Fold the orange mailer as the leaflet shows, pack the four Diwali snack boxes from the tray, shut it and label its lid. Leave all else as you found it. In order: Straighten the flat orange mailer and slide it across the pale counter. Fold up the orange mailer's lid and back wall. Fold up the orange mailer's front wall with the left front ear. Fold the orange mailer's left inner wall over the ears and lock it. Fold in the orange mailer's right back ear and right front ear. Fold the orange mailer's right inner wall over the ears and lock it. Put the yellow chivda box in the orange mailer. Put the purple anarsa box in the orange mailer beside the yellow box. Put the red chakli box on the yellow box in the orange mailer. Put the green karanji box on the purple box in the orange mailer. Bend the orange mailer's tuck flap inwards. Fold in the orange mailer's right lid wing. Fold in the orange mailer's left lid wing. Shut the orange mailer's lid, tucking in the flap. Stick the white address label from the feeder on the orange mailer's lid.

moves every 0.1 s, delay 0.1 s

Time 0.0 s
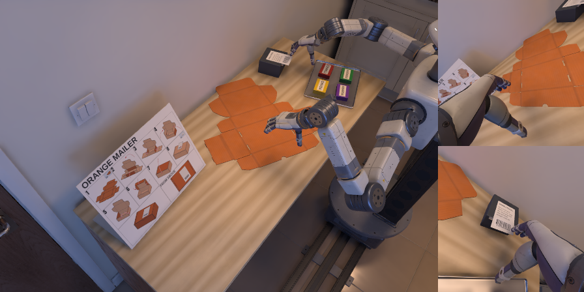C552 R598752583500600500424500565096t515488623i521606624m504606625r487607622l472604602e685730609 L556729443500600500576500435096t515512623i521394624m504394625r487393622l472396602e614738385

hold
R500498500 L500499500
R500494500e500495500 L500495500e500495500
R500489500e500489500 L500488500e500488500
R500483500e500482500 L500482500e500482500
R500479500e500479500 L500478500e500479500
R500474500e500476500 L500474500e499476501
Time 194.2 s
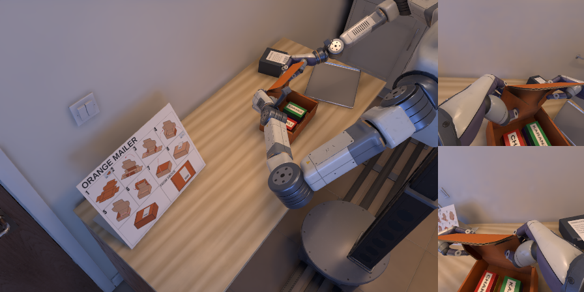C552 R570733525447555435421496561002t514537623i521555625m504555624r488555621l472555609e683669564 L550733496550556566575510435023t514473624i520435625m504434625r488438622l473436610e544692368

Lt501493499i500504499m500502500r500502500l500502500
R500501500 Lt501491499i500505499
Lt501491498i500506498m500503499r500503500l500502500
Lt501491498i500507498m500503499r500503499
Lt501491497i500508498m500504499r500503499l500502500
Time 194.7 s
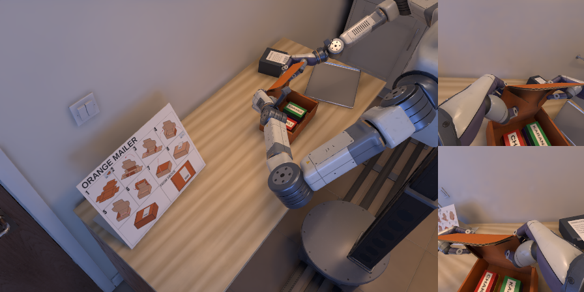C552 R570733525447555435421496561002t514537623i521555625m504555624r488555621l472555609e683668564 L550733496550556566575510435016t515468623i521437625m504437625r488439622l473438610e544692368

Lt501491497i500509498r500504499
Lt500491497m500503499
R499502500 L501500500500498499500t500491497i500509497m500503499r501503499l500501500
R500503500m501493496l502498500 L501500500500496498500t500491498i500509497m500503499r501504499l500501500
R500503499 L501500500500495497500t500492498i500510497m500503499l500502500
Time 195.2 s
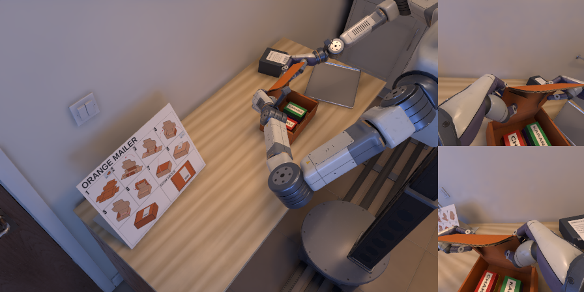C552 R570733525448555435421497561003t514537623i521554624m504555624r488555621l472555609e683668564 L550733496549556566576509436006t515462622i521441624m504441624r488443621l473440610e545693368

R500503500501501500500 L500500501500496498500t500491497i499510497m500504499r500503499
L500500501500497499500t501489496i499510496r500504499l500502500
Lt501487495i499510496m500504499r500504498
Lt501486495i500511496m501504499l500502500
Rt499521492 Lt501485494i500512496m501505499r500505498
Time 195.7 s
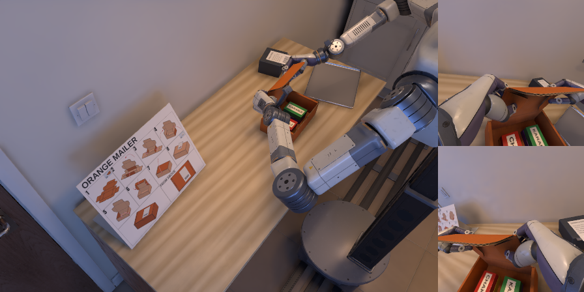C552 R571733525447555436421496561002t514537623i521554624m504555624r488555621l473555610e683668564 L550733496547555569580507440003t515461622i521443624m504443624r488444621l473442610e548697367

R500503500500500500500t499510496i500493497m500497498r500499500l500499500 Lt502483493r501504498
R500503500500499500500t500499500i500501500m500501500r500501500l500501500 Lt502482493i499514495m500506498
R501503499501497500500t500498500i500503500m500503500r500503500l500502500 Lt502480492r501504498l500502499
R501502499502495501500t500496500i500504500m500504500r500505500l500504500 Lt502479491i498515494m500506497
R501500500502494502500t500494500i500508500m500507500r500508500l500512500 Lt502477490i498515493m500507497
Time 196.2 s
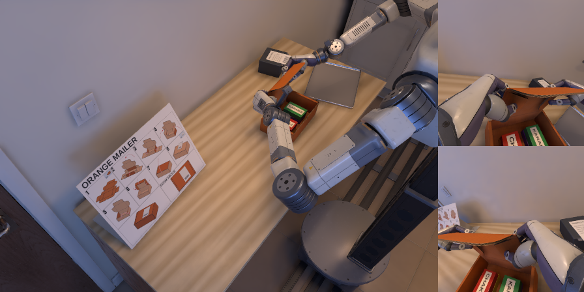C552 R571734525449556435419495559007t514535623i521557625m504557624r488557621l473556610e683669564 L550733496547555569580507440002t515461622i522444625m504444624r488444621l473445609e548697367

R502499500503494502500t500493500i500508500m500507501l499510500
R502498500503494501500t501495501l500508499
R502498500503494501500t501495501i500503501m500503501r500503501l500504499
R502499500503493501500t502488501i500509501m500509501r500510501l500510500
R502500501502493501500t502488500m500509501
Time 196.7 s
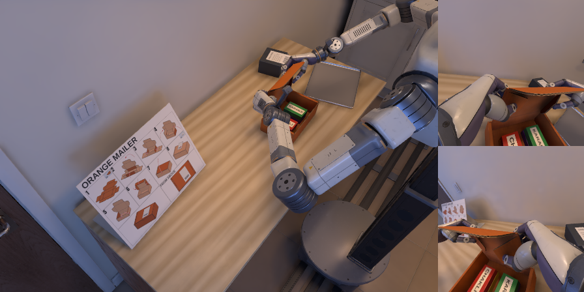C552 R572733524455558432414490549025t514525624i521566625m504565625r488565621l473568609e688676562 L550733496547555569580507440002t515461622i520444625m504444624r488444620l473445609e548697367

R502500502502493501500t501490499
R503500502502493500500
R503499502502492499500
R502499502502492499500i500502500m500503500r500503500l500502500
R502500503502492499500t500499501i500506500m500506500r500506500l500506500
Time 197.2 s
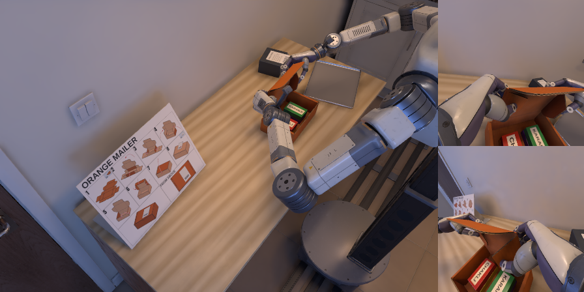C552 R574733525464561429408489537045t516513624i521574626m504574626r488574622l473576610e692684559 L550733496547555569580507440002t515461622i520444625m504444624r488444620l473445609e548697367

R503500504501493499500t499500501m500506500
R504500506501493499500
R505499507501493499500
R505500509502493499500t500489500i500512500m500512500r500513500l500512498 Li500516493m501507497r500503499l501501500
R504502509502494499500t500486500i500515500m500515500r500516500l500514497
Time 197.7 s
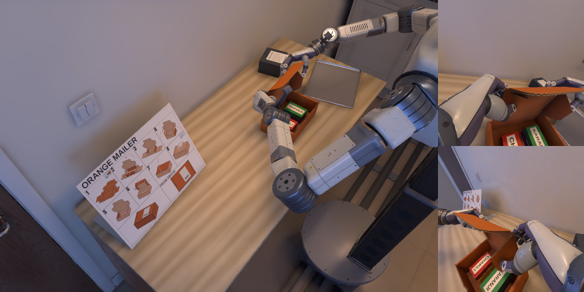C552 R576733528474563427404490525052t515513625i521580626m504580626r488580622l473582610e691686558 L550733496547555569580507440002t515461623i520444625m504444624r488444620l473445609e548697367

R501505510501493499500
R498508511501491499500 Lt501480492i497514494m500506497
R496511513501490498500 Lt500485495i497512495m500505498r500502500
R494513513502490498500
R493513513502490498500 Lt501482493i499513495r500503499
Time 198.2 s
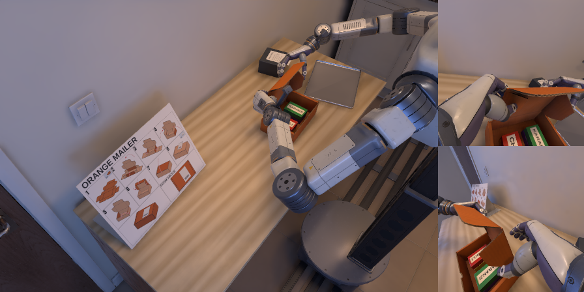C552 R576737533487565425401492510081t515499625i521594626m504595626r488595622l473596607e686688557 L550733496547555569580507440002t515462623i521444625m504444624r488445621l473445609e548697367

R493513513502490498500 Lt501479491i499514494m500506497r500504499
R493514513502490498500 Lt501490497i500507498m500503499r500502499
R493515513501490499500 L500501500499501500500t500501500i501500500m500499500r500499500l500499500
R493514512501490499500 L501501500499503501500t500503500i500498500m500498500r500497500l500497500
R494514510502490498500 L501501499500505501500t500504500i500496500m500496500r500495500l500495500
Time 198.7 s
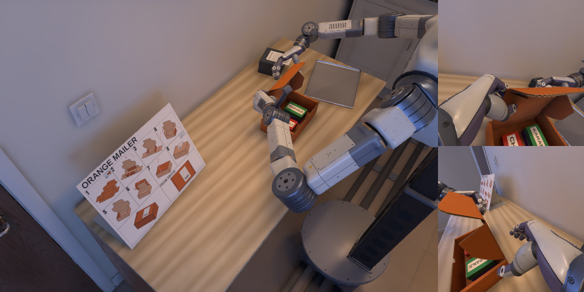C552 R574744540502567426400494492081t515499625i521594626m504595626r488596622l473596607e672691554 L550733496547555568579507440005t515463623i521443625m504443625r487444621l473445609e548696367

R495510507502493498500 L500500499500504501500t500507500i500493500m500492500r500491500l500491500
R498505503 Lt500507501i500492500m500492500
R500501501500499500500 Lt500506501i500494500m500495501l500492500
R501500500 Lt500504501i500498500
hold
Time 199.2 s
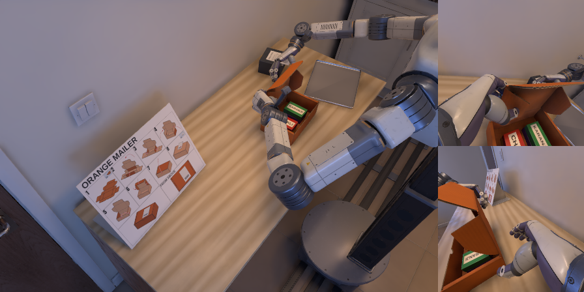C552 R573747542509568427401496484081t515499625i521594626m504595626r488596622l473596607e661691551 L550733496549556566577508436024t514473624i521434625m504434625r487435621l473434609e545693367

L500500501t501501500i500501500m500501500
Li500501500
L500500501t501499500
R501500500 Lt501498500
L500500501t501497500
hold
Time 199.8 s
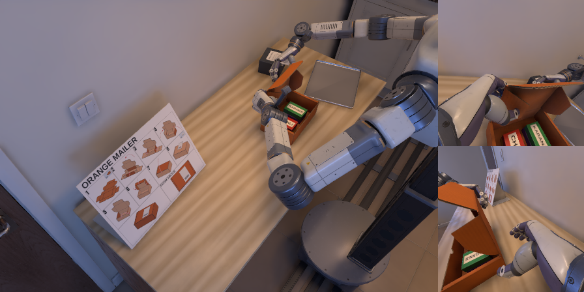C552 R573747542509568427401496484081t515499625i521594626m504595626r488596622l473596607e661691551 L550733496549556566577508436024t515474625i521435625m504435626r487435621l473432609e545693367

R500500500 Lt501497500
hold
hold
Lt501497499
R500502499 Li500501500
R501508495500498500500 L501500500500503501500
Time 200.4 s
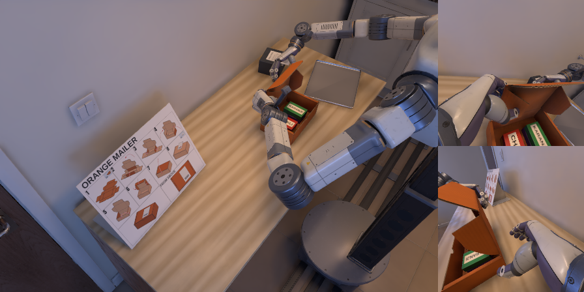C552 R573747542509568427401496484081t515499625i521594626m504595626r488596622l473596607e662691551 L550733496549556566577508436022t515472625i521435625m504435626r487435621l473432609e545693368

R502515489501497500500 L501500499500505502500
R504520482 L500500499500506503500
R506522477 L500500498500506502500t501505500i500494500m500493500r500493500l500493500
R506521477 L500500498500507502500t501509500i500491500m500491500r500491500l500491500
R505519480 L500499498500507502500t500510500
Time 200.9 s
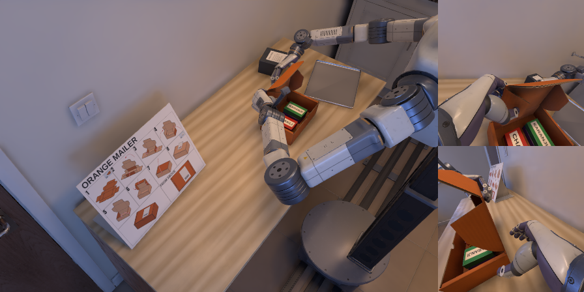C552 R574755535511569428402496481081t515499625i521594626m504595626r488596622l473596607e662695549 L550733495553558563571510431024t516472624i521433626m504434626r487433621l473431609e541687369

R503513486 L500499498499507502500t500506500i500496500
R502508491 L499500497499507501500
R501504496 L499500498499508501500t500501500i500501500
L498500497498508502500t500506500i500495500m500494500r500494500l500494500
L498499497498507502500t499505500
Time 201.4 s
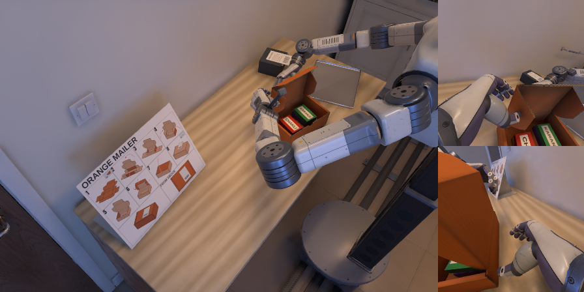C552 R576761529511569428402496481081t515499625i521594626m504595626r488596622l473596607e665699547 L550733494558560555562512422040t516481624i521426626m504426626r487426621l473424609e534674374

L497499496498507501500
L496500495498507501500t500501500
L494499493498506501500
L494498491499505501500
L493495489499503502500
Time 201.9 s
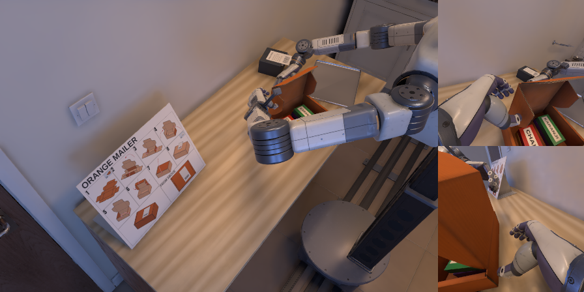C552 R576761529511569428402496481081t515499625i521594626m504595626r488596622l473596607e665699547 L549733491563563546552510415050t515486624i521421626m504420626r487420621l473418609e529660381

L491489485500498502500
L490482482502492503500
L491475482503488504500
L494472483503487505500
L498469489502488509500
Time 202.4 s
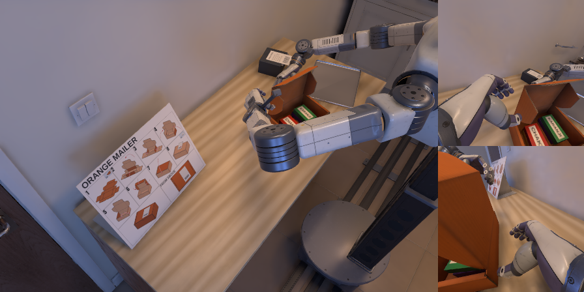C552 R576761529511569428402496481081t515499625i521594626m504595626r488596622l473596607e665699547 L544726484557565551557514419050t515486624i521421626m504420626r487420621l473418609e532658370

R500500500 L502468494500491512500
L506465500498492515500
L509463504498493517500t500502500i500498499m500498499r500498500l500498500
L513465509497494518500t500504500i500496499m500496499r500496500l500497500
L515468514497494519500i500496500m500496500l500497500
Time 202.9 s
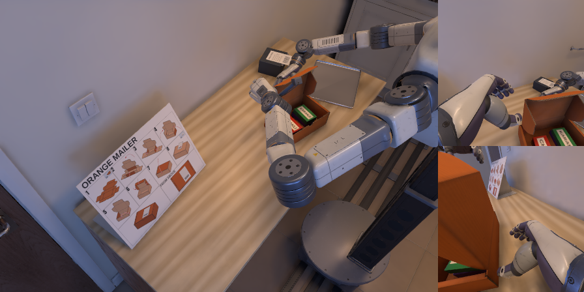C552 R576761529511569428402496481081t515499625i521594626m504595626r488596622l473596607e665699547 L545710482532575558565528429051t515486624i521420626m504420626r487420621l473417609e540667355

L519475524496494518500l500498500e486512536
L523484534495493516500e482518556
L527491544495493516500e483523575
L530494550495493516500e489525589
L531496552495493516500e497520595
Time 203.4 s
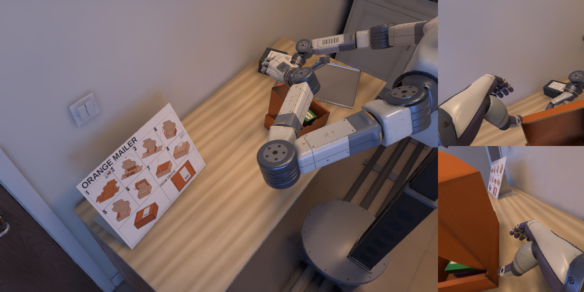C552 R576761529511569428402496481081t515499625i521594626m504595626r488596622l473596607e665699547 L554699495502584555562542434058t515490624i521416625m504416625r487416621l472414609e533674376

L531497551494493515500e506514595
L528500543495494514500e512509579
L523505534496496511500e515507560
L514509522498497507500e512506537
Re499497502 L506510511
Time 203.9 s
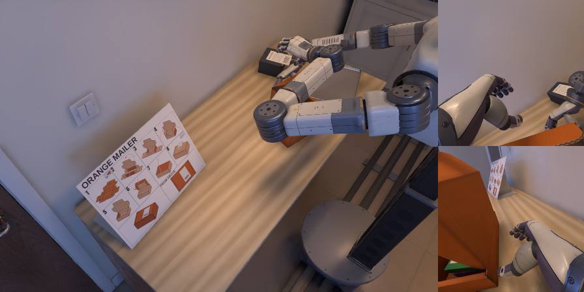C552 R576761529511569428402496481081t515499625i521594626m504595626r488596622l473596607e665699547 L566698516477585547557551436059t515490624i521416625m504416625r487416621l472414609e537681417

L502507504500500501500
hold
L500501500
L500500500500500500500
hold
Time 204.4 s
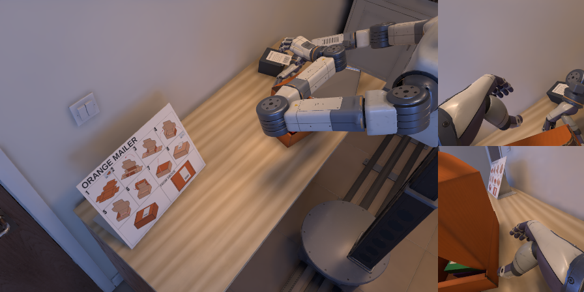C552 R575761529511569428402496481081t515499625i521594626m504595626r488596622l473596607e664698548 L569701520472585546556553436059t515490624i521416625m504416625r487416621l472414609e539682422

hold
hold
L500500499
hold
L500500499
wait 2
R505499502500501500500 L503500499500502500500
R511499505500503500500 L508500497500505500500
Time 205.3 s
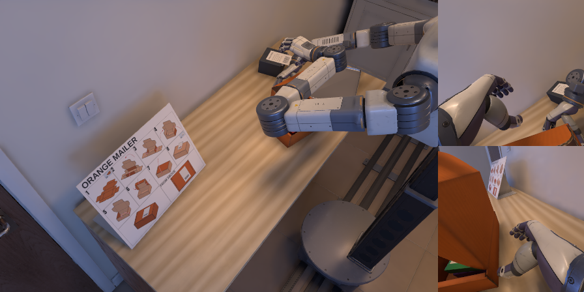C552 R576761529511569428402496481081t515499625i521594626m504595626r488596622l473596607e664698548 L569701520472585546556553436059t515490624i521416625m504416625r487416621l472414609e539682422

R519499507500505500500 L515500495500510500500
R524498506500508500500 L520500494500513500500
R526499499500512500500 L522500493500515500500
R525501490500514500500 L521500493500515500500
R520502482499514500500 L516500494500512500500
